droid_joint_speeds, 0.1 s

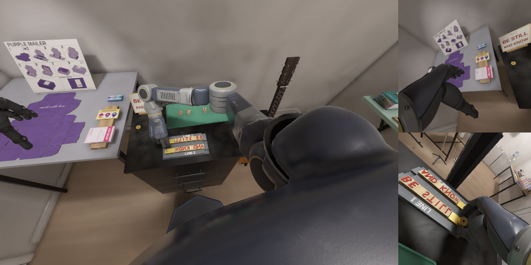R joints 11 72 -88 51 106 -100 -123, 459 -60 866, 0 1 -100, -96 28 0, 31, tips 15 24 124, 24 70 125, 6 70 126, -10 40 66, -21 39 59. L joints 55 84 -54 102 66 -97 35, 511 265 1141, 0 0 -100, -100 0 0, 96, tips 15 12 123, 21 -106 124, 4 -106 125, -13 -107 122, -28 -104 102. Torso joints 596. Base. Head -31 57. Camera 95 -34 1444, 47 -28 -84, -51 -86 0

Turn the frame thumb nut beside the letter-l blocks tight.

[-0.55, 0.15, -0.33, -0.26, -0.36, -0.46, -1.58, 0.67, 0.000, 0.000, 0.000, 0.000, 0.000, 0.000, 0.000, 0.000, 0.000, 0.000, 0.000, 0.000, 0.000, 0.000, 0.000, 0.00, -0.01, -0.01, 0.00, -0.01, 0.00, 0.00, 0.00, 0.000, 0.000, 0.000, 0.000, 0.000, 0.000, 0.000, 0.000, 0.000, 0.000, 0.000, 0.000, 0.000, 0.000, 0.000, 0.003, 0.000, 0.000, 0.00, 0.00, 0.00]
